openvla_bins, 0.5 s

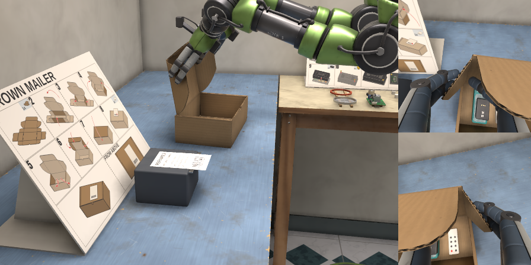R 8 -228 1340, -56 69 47, 32 -34 88, 32, tips 0 -23 145, 12 23 146, -12 29 147. L -54 -152 1139, -57 71 41, 24 -34 91, 18, tips 0 15 142, 12 -17 144, -12 -23 146. Base. Camera 1252, -1 -94 -35

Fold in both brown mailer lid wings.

125 129 124 128 117 129 4 128 132 127 128 125 127 128 125 127 128 126 132 131 135 135 31 128 128 128 128 128 128 128 129 128 128 128 128
